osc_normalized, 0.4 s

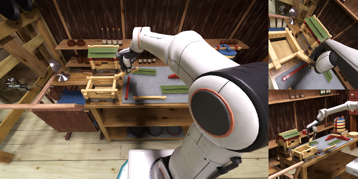R 603 201 170, 0 -1 -100, 87 49 0, 13, tips 21 50 176, 34 84 178, 9 84 178, -15 61 80, -31 59 73. Base. Camera 20 156 634, 67 -1 -74, -1 -100 0

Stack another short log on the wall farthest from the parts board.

[-0.135, 0.327, 0.009, -0.007, -0.005, 0.457, 0.99, 0.000, 0.000, 0.000, 0.000, 0.000, 0.000, 0.000, 0.000, 0.000, 0.000, 0.000, 0.000, 0.000, 0.000, 0.000, 0.000, 0.000, 0.000]
